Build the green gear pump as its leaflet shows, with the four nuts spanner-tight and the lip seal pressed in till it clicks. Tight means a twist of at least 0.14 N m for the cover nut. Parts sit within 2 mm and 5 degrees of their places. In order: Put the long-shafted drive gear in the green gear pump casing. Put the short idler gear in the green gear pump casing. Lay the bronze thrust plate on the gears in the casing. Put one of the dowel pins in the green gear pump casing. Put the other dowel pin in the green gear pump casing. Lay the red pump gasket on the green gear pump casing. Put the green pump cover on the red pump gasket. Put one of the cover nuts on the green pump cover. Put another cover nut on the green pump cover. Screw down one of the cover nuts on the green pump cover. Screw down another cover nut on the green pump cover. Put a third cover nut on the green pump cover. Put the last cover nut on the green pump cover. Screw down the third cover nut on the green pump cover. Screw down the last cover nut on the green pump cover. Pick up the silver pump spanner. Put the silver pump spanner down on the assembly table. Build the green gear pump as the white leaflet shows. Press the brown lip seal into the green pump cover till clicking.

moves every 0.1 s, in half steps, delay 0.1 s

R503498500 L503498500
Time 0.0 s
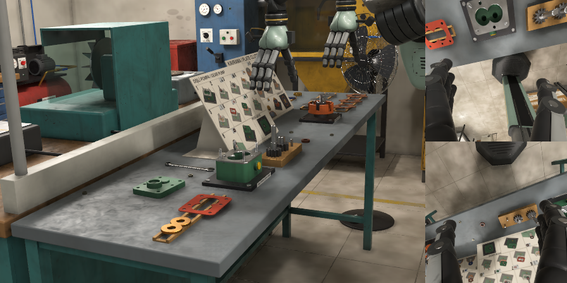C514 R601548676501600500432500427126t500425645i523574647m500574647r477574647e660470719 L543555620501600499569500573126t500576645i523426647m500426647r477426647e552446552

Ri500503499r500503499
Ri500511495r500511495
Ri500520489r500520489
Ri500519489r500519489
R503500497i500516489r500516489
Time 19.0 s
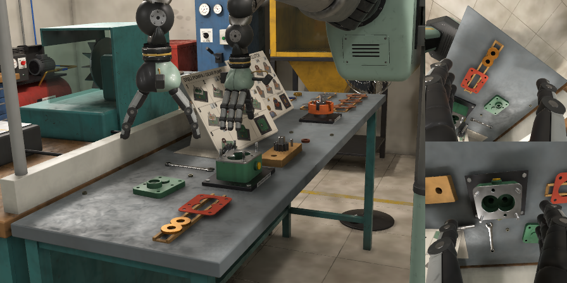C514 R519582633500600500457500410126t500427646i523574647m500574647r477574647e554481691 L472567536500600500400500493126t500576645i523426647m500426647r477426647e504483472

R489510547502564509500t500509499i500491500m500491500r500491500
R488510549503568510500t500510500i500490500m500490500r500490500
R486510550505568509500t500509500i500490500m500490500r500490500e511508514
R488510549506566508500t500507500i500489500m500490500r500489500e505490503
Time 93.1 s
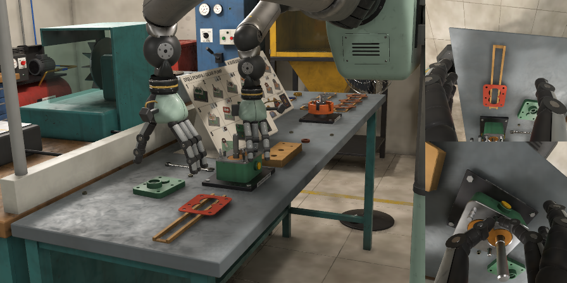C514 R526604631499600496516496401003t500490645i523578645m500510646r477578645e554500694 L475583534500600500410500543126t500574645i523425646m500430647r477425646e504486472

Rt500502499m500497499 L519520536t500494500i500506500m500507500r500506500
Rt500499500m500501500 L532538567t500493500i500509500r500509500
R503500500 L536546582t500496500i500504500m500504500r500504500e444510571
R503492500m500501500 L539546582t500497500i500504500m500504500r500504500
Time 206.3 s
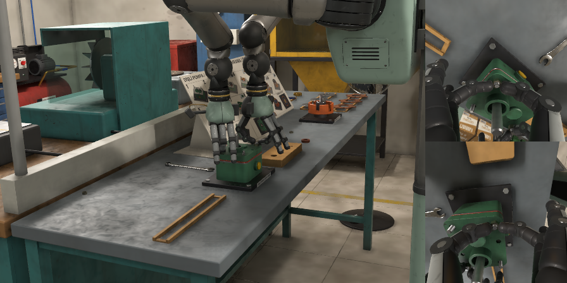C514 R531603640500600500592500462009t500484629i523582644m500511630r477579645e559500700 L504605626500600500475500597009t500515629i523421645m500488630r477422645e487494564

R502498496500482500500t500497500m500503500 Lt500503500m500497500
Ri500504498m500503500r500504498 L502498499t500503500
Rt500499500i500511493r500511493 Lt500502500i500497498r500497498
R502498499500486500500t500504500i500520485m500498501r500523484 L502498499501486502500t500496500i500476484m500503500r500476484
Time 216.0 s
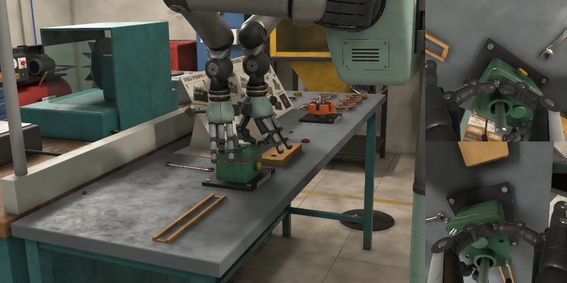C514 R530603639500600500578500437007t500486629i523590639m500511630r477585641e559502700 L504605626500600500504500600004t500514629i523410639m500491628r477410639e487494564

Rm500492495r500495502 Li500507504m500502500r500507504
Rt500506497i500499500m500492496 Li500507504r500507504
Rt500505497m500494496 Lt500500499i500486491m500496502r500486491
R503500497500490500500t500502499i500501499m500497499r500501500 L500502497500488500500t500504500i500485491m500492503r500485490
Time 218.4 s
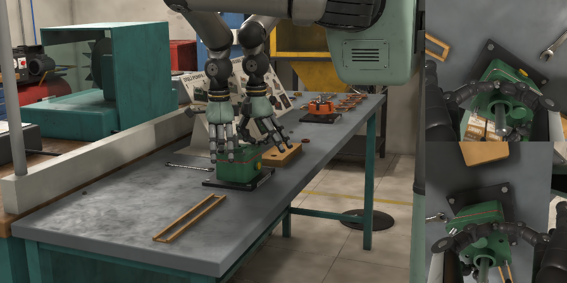C514 R530603639500600500578500438007t500486629i523591638m500511630r477590639e559502700 L503605625500600500503500600007t500514629i523409638m500490631r477408638e487493565

Rt500506496i500493504m500491495r500494503 L503500497500504500500t500496498i500506503m500505498r500502501
Rt500506497i500493504m500492496r500494503 Lt500497498m500504498r500500499
Rt500505497m500493496 Li500501500m500503498
R504500499500490500500t500502499i500501500m500497499r500501500 L503500497500488500500t500499499i500498499m500501499r500498499
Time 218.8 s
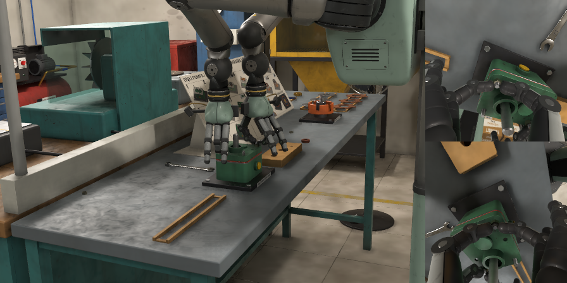C514 R530603639500600500570500429007t500486629i523583643m500511630r477582643e559502700 L503605625500600500515500599007t500514629i523417643m500490631r477412640e488492565

R504500499500474500500t500499500i500504498m500500501r500504498 L503500497500474500500t500501500i500497499m500500501r500499500
R503500500500440500500m500501500 L503500497500442500500m500499500
R502500499500408500500t500499500e496484495 L503498497500408500500t500501500
R502498499500428500500t500499500m500502500 L502498499500428500500t500501500m500498500e496518495
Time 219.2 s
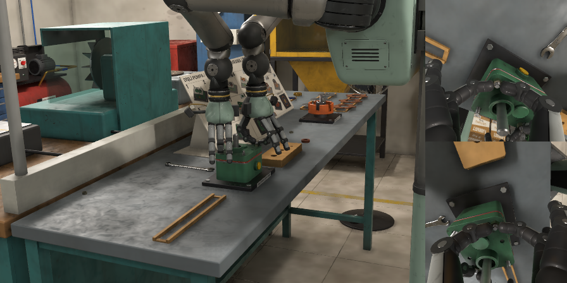C514 R530603640500600500585500447008t500485629i523584642m500511630r477584642e559502700 L504605625500600500491500600008t500515629i523414641m500489631r477410639e487495564

R503498497500470500500t500497500m500503500 L500498497501470502500t500503500m500497500
L502498499501494502500t500504500m500497500
Rt500498500i500507496m500502500r500507496 L502500499t500501500i500492495m500497500r500494496
R500498497500498500500t500502500i500518487m500499500r500518487 L502498499500498500500t500497500i500484488m500501500r500487490
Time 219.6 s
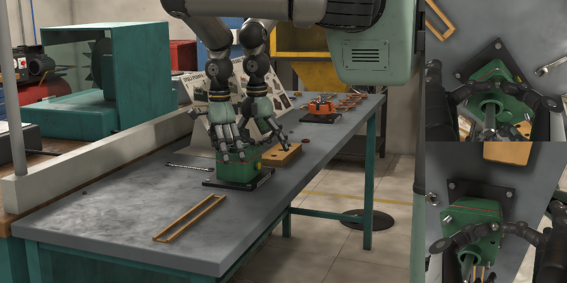C514 R531603640500600500598500478013t500483629i523585642m500514630r477585642e558500699 L504605625500600500459500591013t500518629i523414641m500487631r477410639e487497563

R499498498500462500500t500502500i500516488m500499500 L502498499500460500500m500501500
R500498500500416500500t500506497i500507494m500492496r500508494 L502498499502416499500t500496498i500492493m500506497r500494495
R502498499500418500500t500503500i500504497m500498500r500504497 L502500499502420499500t500499500i500496496m500501500r500497497
R502498496500450500500t500502499m500498499 L500500500500452500500t500499499m500502499r500499499
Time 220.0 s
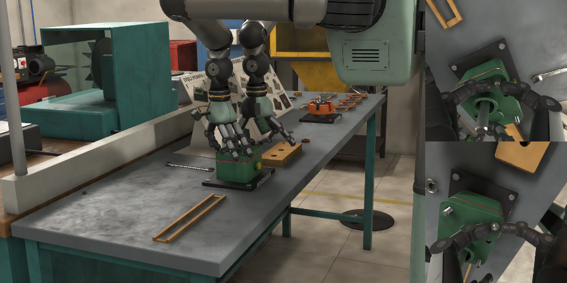C514 R530603640500600500600500508010t500484629i523600631m500512629r477601631e558498699 L504605625500600500434500575010t500515629i523400632m500488630r477399630e486499562

R502498496500510500500t500506496i500497503m500491495r500497502 L502498499498508501500t500494497i500499499m500509495r500502502
R503498497500566500500t500510493i500494505m500484490r500494505 L503498497498564501500t500489494i500502502m500517490r500506505e502478509
R503498497498592501500i500492506r500494505 L502498499500594500500t500489493i500505504m500517489
R502498499500598503500t500511494i500493505r500494505 L502498499500600500500t500490495i500506505m500514492r500506505
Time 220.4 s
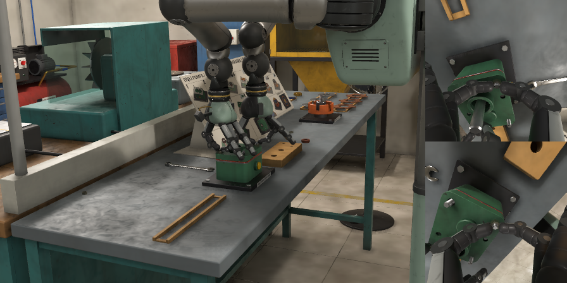C514 R530603640500600500599500515007t500486628i523601631m500511629r477600631e558499699 L504605625500600499428500570007t500514628i523402633m500489630r477399630e486499563

R502498499501598502500t500510495i500493505m500486492r500494505 L502498499500596500500t500492496i500506504m500513493r500506505
R502498499500596500500t500509495i500493504m500487493r500493505e500512500 L500500497498596501500t500493496i500505503m500511494r500507505e504488505
R502500499500564500500t500508496i500493504m500489494 L502500496498564501500t500494496i500503502m500510494e506478508
R503500497500526500500t500507496i500493504m500490495 L502500496500526500500t500495497m500508495
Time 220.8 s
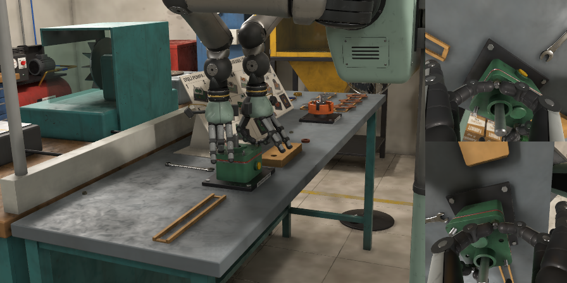C514 R530603639500600500578500437007t500486629i523590639m500511630r477592638e559502700 L503605626500600500503500600007t500514629i523412640m500489630r477408638e487494564

Rt500506496i500493504m500491495r500497502 Lm500507496r500504503
Rt500506497i500493504m500492496r500496502 Lr500505503
Rt500505498m500493497r500497502 L503500497500498500500t500496498m500506497r500503502
R504500499500490500500t500502499i500501500m500497499r500501500 L503500497500490500500t500498499i500499499m500502499r500499499
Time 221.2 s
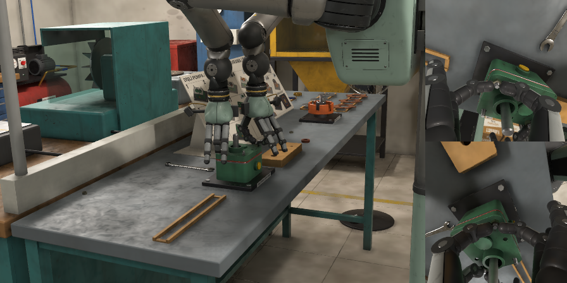C514 R530603639500600500570500429007t500486629i523582643m500511630r477587641e559502700 L503605626500600500515500599007t500514629i523414642m500490630r477413641e488492565

R503500500500476500500t500499500i500504498m500501500r500503498 L503500497500476500500t500501500i500500501m500499500r500496498
R503500500500442500500 L503500497500442500500
R503498500500408500500t500499500 L503498497500408500500t500501500m500499500
R502498499500426500500t500498500i500501499m500502500r500502499 L502498499501426502500t500501500i500499500m500498500
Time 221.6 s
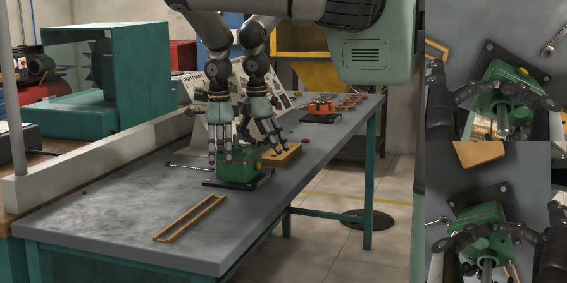C514 R530603640500600500584500446008t500485629i523583643m500511630r477586642e559502700 L504605625500600500493500600008t500515629i523415643m500489630r477411640e487494565

R502498496500468500500t500497500m500503500r500502499 L500498497501468502500t500503500m500497500r500499499
Li500499499m500497500
Ri500506496m500502500r500504497 L502498499t500502500i500493495r500494495
R502498499500498500500t500503500i500518487m500500501r500517487 L503498500500498500500t500498500i500482486m500501500r500487490
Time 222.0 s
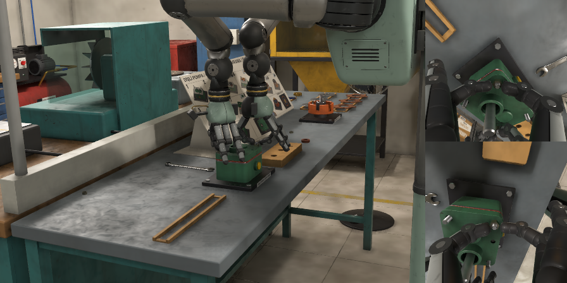C514 R531603639500600500597500477013t500483629i523584642m500514630r477586642e559500700 L504605625500600500460500592013t500517629i523415643m500486630r477410639e486497563

R500500500500460500500t500502499i500517488m500499500e496488495 L503498500500462500500t500497500
R500500500502416499500t500507497i500509494m500492496r500512491 L503500500502416499500t500495499i500488490m500505498r500494495
R502498499502420499500t500503500i500505497m500498500r500506495 L502500499502420499500t500499500i500492493m500500501r500498498
R502498496500454500500t500502499i500501499m500497499r500502498 L502498499500454500500t500497500m500502500
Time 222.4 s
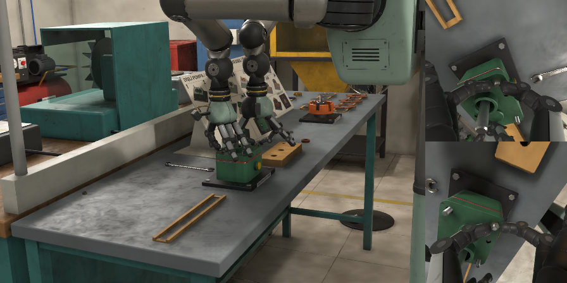C514 R530603640500600500600500498012t500484629i523600631m500513630r477599632e558498699 L504605626500600500442500581011t500516629i523404635m500487630r477399631e486500563

R503498497500510500500t500506496i500497502m500490495r500498501 L502498499500510500500t500496498i500497497m500507497r500501501
R504498499500564500500t500511493i500494505m500483489r500494505 L502498499500564500500t500491495i500501501m500514492r500506505e505476509
R502498499500592500500t500510493i500494505m500485490r500493506 L500498497498592501500t500490494i500504503m500516490
R502498499501598502500t500511494i500495503m500485491r500495504 L500498497498598501500t500491494i500505504m500514491r500506505
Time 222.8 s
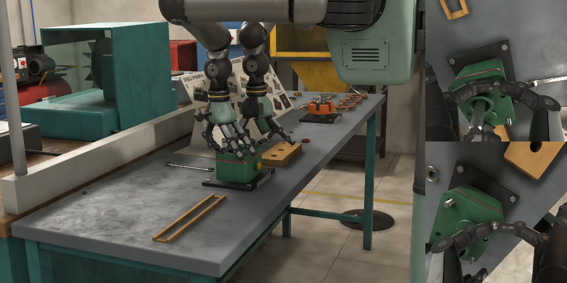C514 R530603640500600500599500514007t500486629i523597634m500511630r477598633e558499699 L504605626501600500429500571007t500514629i523402633m500489630r477399630e486499563

R502498499501596502500t500510494i500496503m500486492r500496503e503514503 L500498497500596500500t500491495i500506504m500513492r500506505
R502498499500594500500t500509495i500497502m500488493r500496503 L500500497500594500500t500493496i500506504m500512494r500507505
R503500497500564500500t500507496i500495503m500489494 L500498497500564500500i500505503m500511494
R504500499500524500500i500497502m500491495 L500498497500524500500t500494497i500506504m500510495
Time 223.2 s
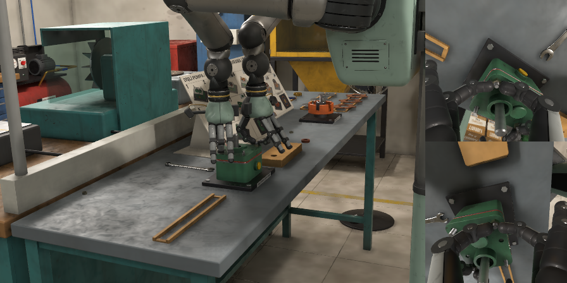C514 R530603639500600500578500437007t500486629i523591639m500511630r477591639e559502700 L504605626501600500504500600007t500514629i523409639m500489630r477408638e488493565

Rt500506497i500497502m500492496 L500500497t500495497i500506503m500508496r500504503
Rt500505497i500497501m500493496 Li500505503m500507496r500505503
Ri500499501m500494497 Lt500496498i500502501m500506497r500503502
R504500499500494500500t500502499i500501499m500498499 L500500497498494501500t500498499i500499499m500502499r500499499
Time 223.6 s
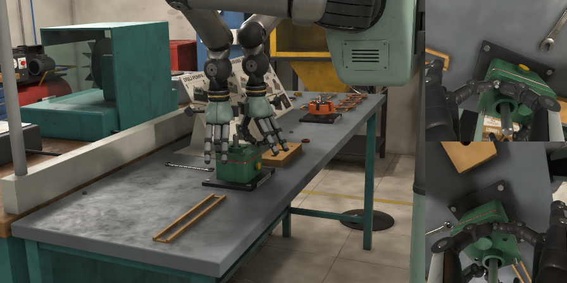C514 R530603639500600500570500429007t500486629i523586642m500510630r477589640e559503700 L504605626501600500515500599007t500514629i523416643m500489631r477413641e488493565

R504500499500484500500t500499500i500502499m500501500 L500500497500484500500t500501500i500497499m500499500r500496498
R503500500500450500500e497488497 L502500499501450502500
R502500499500412500500t500499500i500504497 L503500497501412502500
R500498497500428500500t500498500i500504497m500502500 L503498497502430499500t500502500m500498500
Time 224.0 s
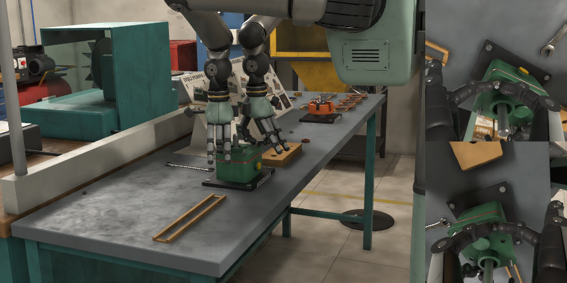C514 R531603640500600500582500443008t500485629i523585643m500511630r477589640e559502700 L503605626500600500496500600008t500514629i523413641m500489631r477411640e487494565

R502498496500470500500t500497500m500503500 L502498499500472500500t500503500i500499499m500497500
Rt500497500 L502498499500494500500t500504500i500498499m500497500
R502498499t500499500i500511492m500503500r500506495 Lt500502500i500495497r500494495
R502498499500498500500t500503500i500519486m500499501r500513489 L503498497500498500500t500498500i500483487m500501500r500487489
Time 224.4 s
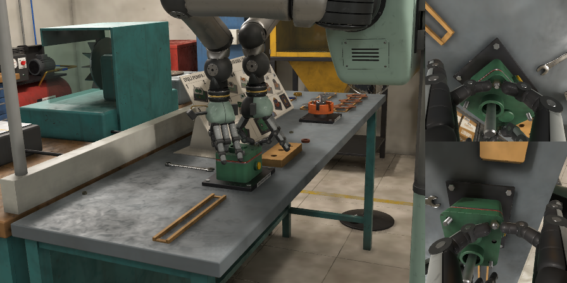C514 R530603639500600500596500472013t500483629i523584643m500514630r477589640e558500699 L503605625500600500464500593013t500517629i523414642m500486631r477411640e487497564

R502498499500460500500t500502499m500499500 L503498497500462500500t500498499
R503498500500416500500t500506497i500510492m500492496r500509493 L503498500501416502500t500494497i500491493m500508496r500494496
R503498500500422500500t500502500i500505495m500498500r500507494 L502500499501422502500t500497500i500496496m500502500r500496497
R502498499500458500500t500503499i500502498m500496499e499490498 L502500499500460500500t500499500m500503499r500499499
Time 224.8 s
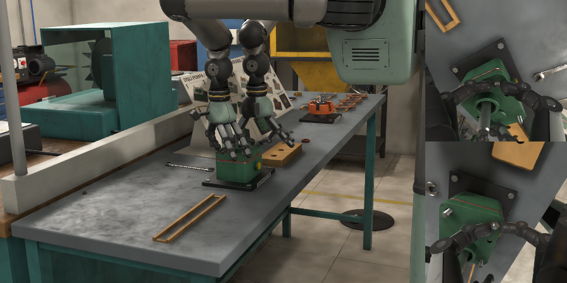C514 R530603640500600500600500502010t500484629i523600632m500512629r477597634e559499699 L504605625500600500438500579010t500515628i523399631m500488630r477399630e486499563

R503498497500510500500t500508496i500500499m500490495r500500499 L503500497500510500500t500494497i500502501m500511495r500504503e500490503
R503500497500552500500t500510494i500497503m500487492r500496504 L503498497500552500500t500489493i500506505m500518488r500506505e505478509
R503500497500572500500t500511494i500495504m500488493r500493505 L502498499500572500500i500506505r500506505
R504500499500574500500t500510495i500495504m500490495r500494505 L502498499500574500500i500506505m500517490r500506505
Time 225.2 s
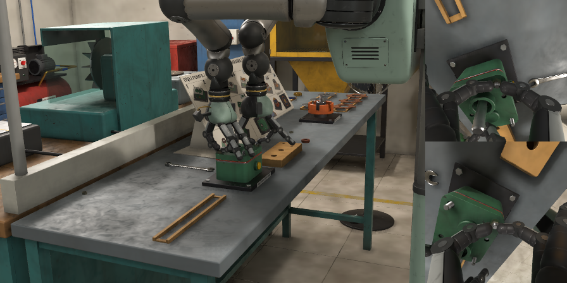C514 R530603639500600500600500502005t500485629i523597635m500508628r477597634e558498699 L504605625500600500439500579008t500515629i523401632m500489630r477401632e486498563

R503500500500552500500t500502500i500502498m500502503r500502498 L502498499500552500500t500490494i500507505m500515491r500507505
R503500500500522500500t500503499i500506495m500503503r500510492 L502498499500520500500i500507504m500514492r500507504
Rr500509493 Lt500491495i500507504m500513493r500507504
Rt500504499i500506495m500503502r500506495 Lt500492496i500507504m500512494r500507504
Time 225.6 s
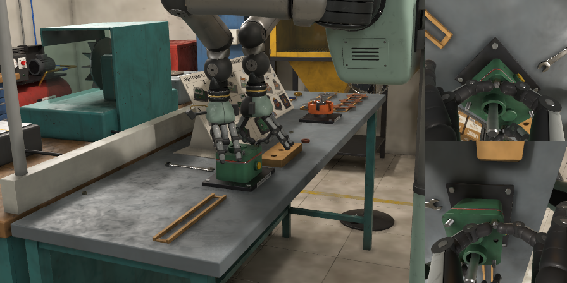C514 R530603639500600500594500466006t500485630i523594636m500509630r477597634e559501700 L504605625500600500471500596008t500515629i523409638m500489630r477410638e487496564

Rt500503498m500504502 Lt500494496i500505503m500510495
Rt500499498i500504497m500508502 Lt500497498i500501500m500504498r500501500
Rt500494498i500504496m500513502 Lt500501500i500496498m500500499r500496498
Rt500491499m500515501 Lm500499500
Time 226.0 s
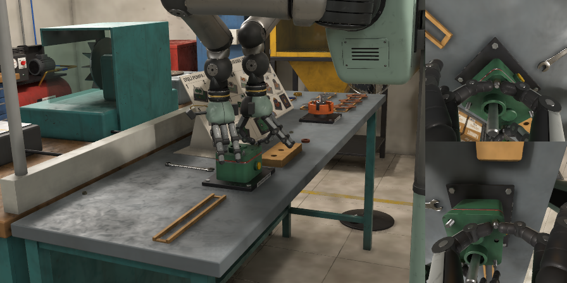C514 R530603639500600500594500465008t500486630i523598633m500511630r477602630e559501700 L504605625500600500471500596008t500515629i523415641m500489631r477416642e487496564

Ri500503497m500507500
Rt500496500m500500499 Lt500502500m500498500
Rm500497499 Lt500504500i500494496m500495500r500494496
Rt500500501 Lt500507500i500491493m500492500r500491493
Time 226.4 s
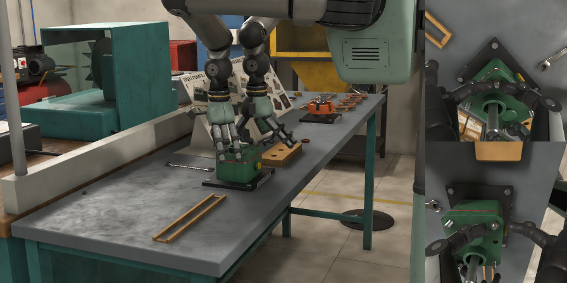C514 R531603640500600500594500465027t500478628i523602630m500523631r477602629e559501700 L504605626500600500471500596010t500516629i523411639m500488630r477411639e487496564

Lt500505500i500490493m500494500r500490492
Rm500499500 Li500492494r500492494
Lr500495496
Li500498498r500497498
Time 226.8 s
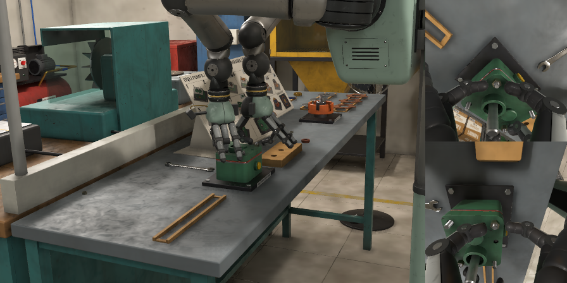C514 R530603640500600500594500465025t500478629i523602629m500521630r477602629e559501700 L504605626500600500471500596022t500521629i523399631m500481630r477400632e487496564

R502498499
R503472500 L503480497r500497497
R507442505e510448502 L503458497i500497497r500498498
R522446534e535434523 L502442496r500498498
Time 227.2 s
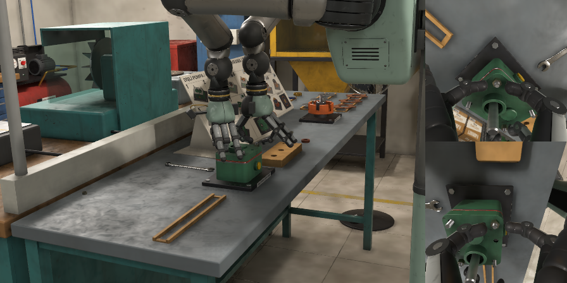C514 R530601640500600500594500465024t500478629i523602629m500520630r477602629e560499700 L504603626501600500471500596024t500522629i523400631m500480630r477399631e487495563

R543464568e569454547 L502434496
R554478588 L502430499498500501500r500497497
R556482594 L506430501i500497497
R553480594 L503450500
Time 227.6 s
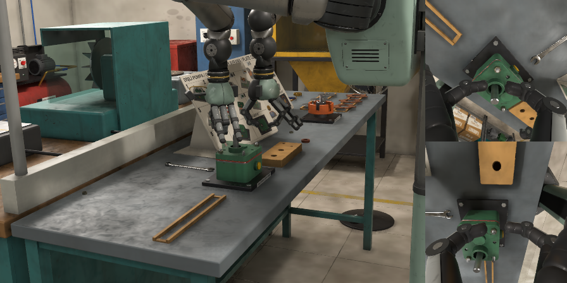C514 R538592653500600500594500465024t500478629i523602629m500520630r477602629e573489709 L504590625500600500471500596024t500522629i523399631m500480630r477399631e487487561

R553482591 L500480497
R552482589e614498536
R551480588e610500524
R551480588e609510517
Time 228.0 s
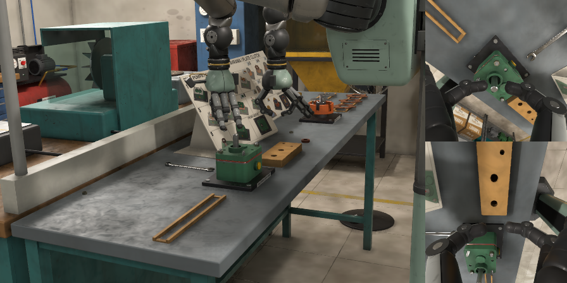C514 R549588674499600500594500465024t500478629i523602629m500520630r477602629e600489720 L504583626500600500471500596024t500522629i523399631m500480630r477399631e487483560

R553482591e611516510
R552482589
R552482586
R535486556
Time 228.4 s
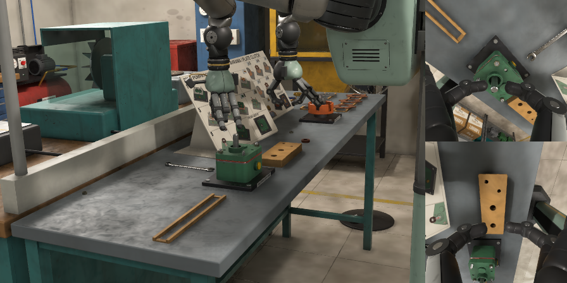C514 R560584694499600499594500465024t500478629i523602629m500520630r477602629e625493722 L504584626500600500471500596024t500522629i523399631m500480630r477399631e487483560

R512494518
hold
hold
R500498497
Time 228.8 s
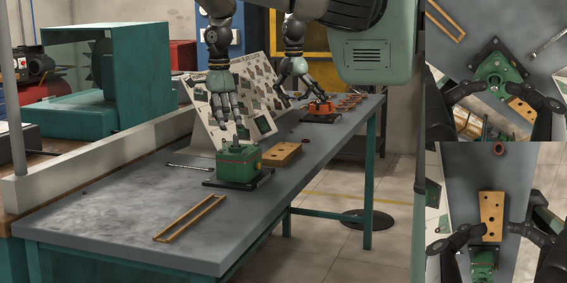C514 R565583702499600500594501465024t500478629i523602629m500520630r477602629e633495722 L504583626500600500471500596024t500522629i523399631m500480630r477399631e487483560

hold
hold
R503498497 L503498497
L502498496
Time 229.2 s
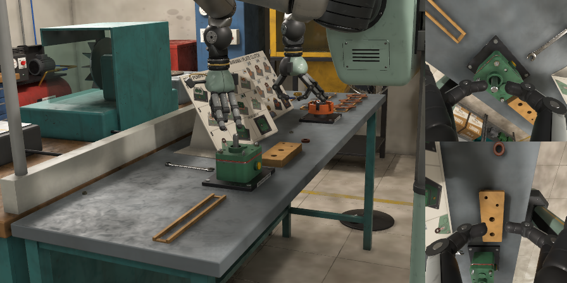C514 R565583702500600500594500465024t500478629i523602629m500520630r477602629e633495722 L504584626500600500471500596024t500522629i523399631m500480630r477399631e487483560

L502498496
hold
hold
B502500500
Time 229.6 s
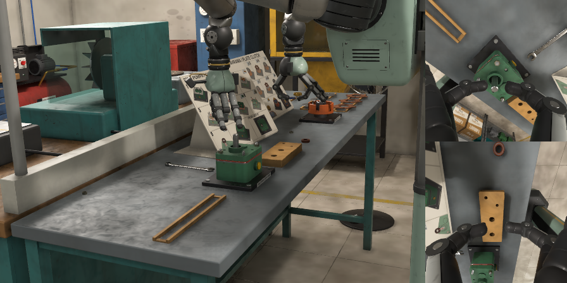C514 R565583702500600500594500465024t500478629i523602629m500520630r477602629e633495722 L504583625500600500471500596024t500522629i523399631m500480630r477399631e487483560

B508500500
B518500500
B529500500
B538500500
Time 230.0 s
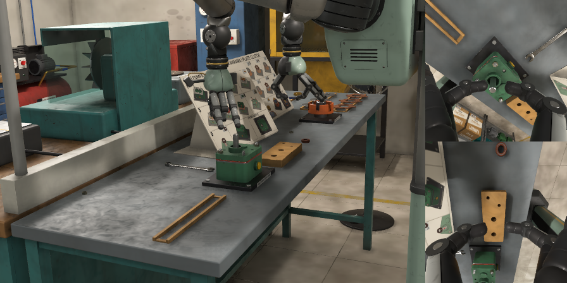C514 R562583703499600500594501465024t500478629i523602629m500520630r477602629e630495723 L502583627500600500471500596024t500522629i523399631m500480630r477399631e484483561

B545500500
B549500500
B550500500
B548500500
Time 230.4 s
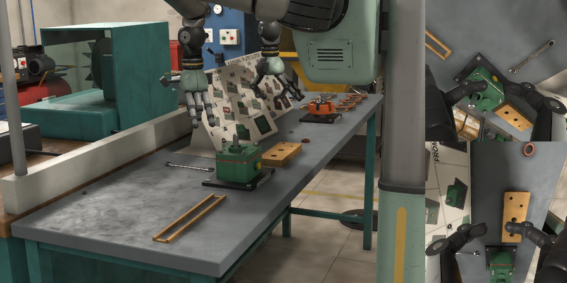C514 R544583712500600500594500465024t500478629i523602629m500520630r477602629e612495731 L483584636500600500471500596024t500522629i523399631m500480630r477399631e467483570

B545500500
B539500500
B531500500
B522500500
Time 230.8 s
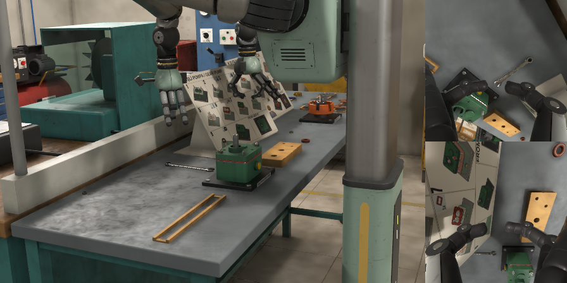C514 R527583720500600500594500465024t500478629i523602629m500520630r477602629e596495740 L466584644500600500471500596024t500522629i523400631m500480630r477399631e450483578

B511500500
hold
hold
hold
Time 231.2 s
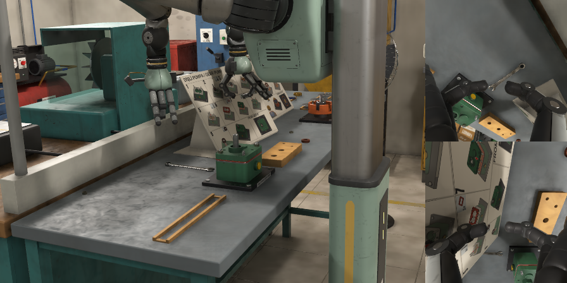C514 R521583723500600500594500465024t500478629i523602629m500520630r477602629e591496742 L461584647500600500471500596024t500522629i523400631m500480630r477399631e444483581

hold
hold
hold
hold
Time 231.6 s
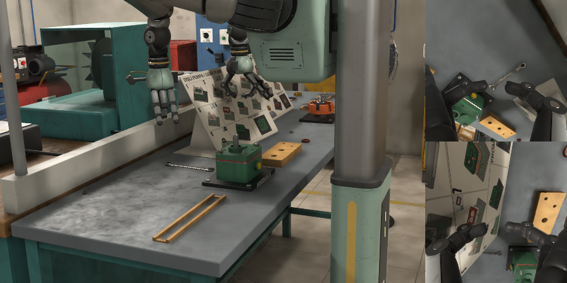C514 R522583723500600500594501465024t500478629i523602629m500520630r477602629e590495742 L461583646500600500471500596024t500522629i523400631m500480630r477399631e444483581

hold
hold
L474516477500470500500e496496485
L444536460500440500500e486510467
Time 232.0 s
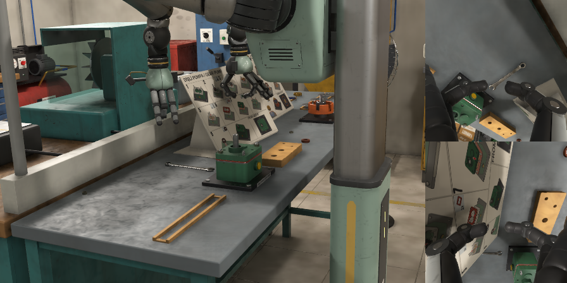C514 R522583723500600500594500465024t500478629i523602629m500520630r477602629e590495742 L461583646500600500471500596024t500522629i523400631m500480630r477399631e444483581

L432542452503430500500e480528457
L434544451503428500500
L435542452502430499500
L438540452500430500500
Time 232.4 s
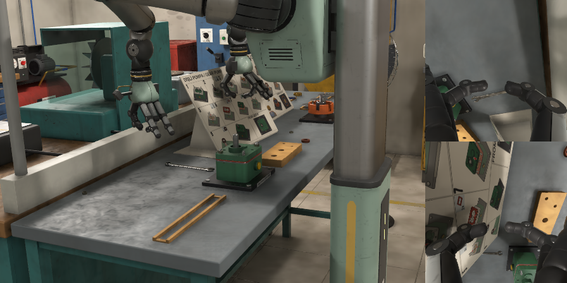C514 R521583723500600500594500465024t500478629i523602629m500520630r477602629e590495742 L448592637500600500429500570024t500522629i523400631m500480630r477399631e441488571

L436540454501430502500
L436542454501428502500
L435542452501428502500
L435542452500430500500
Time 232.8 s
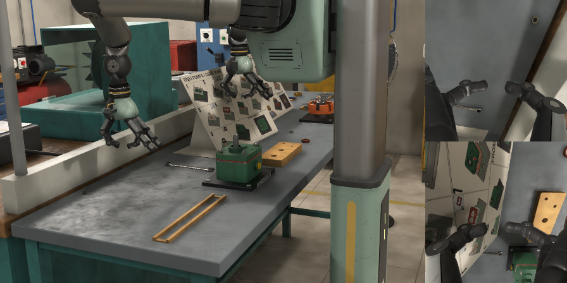C514 R522583723500600500594500465024t500478629i523602629m500520630r477602629e590495742 L434602627500600500403500524024t500522629i523400631m500480630r477399631e438496562

L436542454500430500500
L438540455501432502500e498532478
L436542454501430502500e501534479
L441538456501434502500e502530483
